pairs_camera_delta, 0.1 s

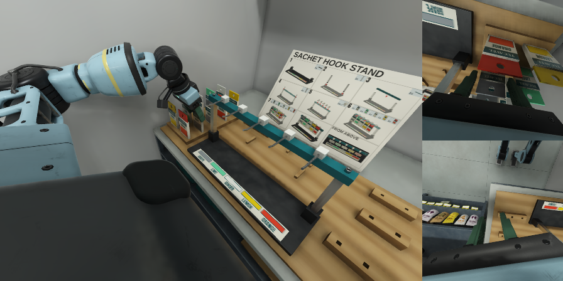R 313 199 120, 0 75 66, -85 -34 39, 32. L -57 -99 619, 30 54 79, -62 -52 59, 66. Base. Head 51 41. Camera 1297, 0 -75 -66

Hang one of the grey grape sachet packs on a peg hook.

R: position x=+0 y=+0 z=+0 | L: position x=+0 y=+9 z=+8 rotation rx=+0.0 ry=+0.0 rz=-0.1 | base forward=+0 left=+0 turn_left=+0.0 | head pan=-0.1 tilt=+0.0
